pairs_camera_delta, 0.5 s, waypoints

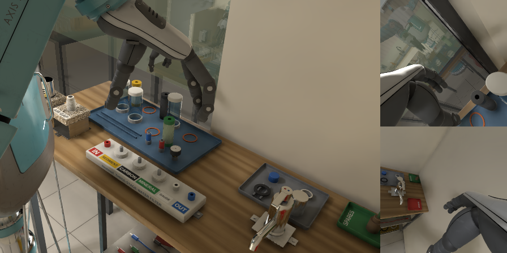R -43 -29 461, -10 84 53, 99 7 8, 96, tips 15 -12 123, 21 106 124, 4 106 125. L -119 -232 1357, -17 78 60, -66 37 -66, 59, tips 15 -10 124, 24 -84 125, 6 -84 125. Base. Camera 771, 10 -84 -53

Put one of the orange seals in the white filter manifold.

R: position x=+0 y=+0 z=+0 | L: position x=-24 y=+44 z=-38 rotation rx=-2.0 ry=-9.3 rz=-7.1 grip=+1 thumb thumb_x=+0 thumb_y=+0 thumb_z=+0 index index_x=+0 index_y=+0 index_z=+0 middle middle_x=+0 middle_y=+0 middle_z=+0 | base forward=+0 left=+0 turn_left=+0.0
